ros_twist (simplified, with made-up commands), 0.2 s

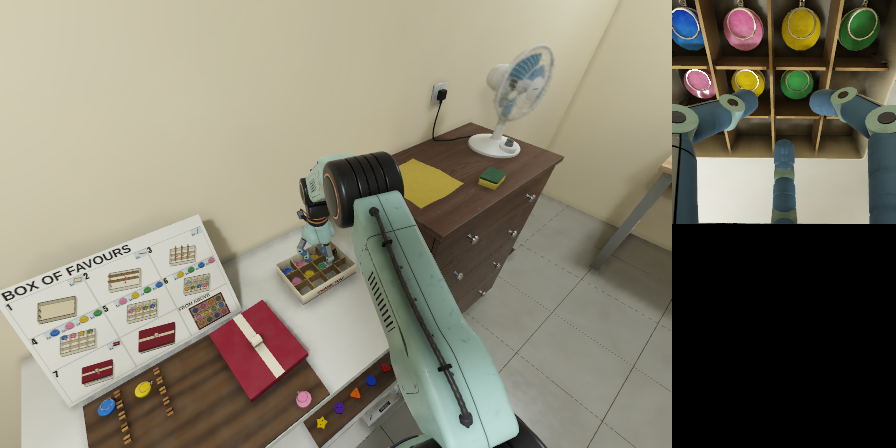R 597 -199 72, 0 0 -100, -48 -88 0, 46, tips 0 -31 147, 26 16 147, -27 16 147. Base. Camera 36 159 779, 61 -46 -65, -60 -80 0

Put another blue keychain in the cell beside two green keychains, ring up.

twist: {linear: {x: -0.099, y: 0.184, z: 0.033}, angular: {x: 0.00, y: -0.01, z: 0.68}}
gripper: {position: 0.046}
thumb: {thumb_x: 0.000, thumb_y: 0.000, thumb_z: 0.000}
index: {index_x: 0.000, index_y: 0.000, index_z: 0.000}
middle: {middle_x: 0.000, middle_y: 0.000, middle_z: 0.000}
cmd_vel: {linear: {x: 0.000, y: 0.000}, angular: {z: 0.00}}
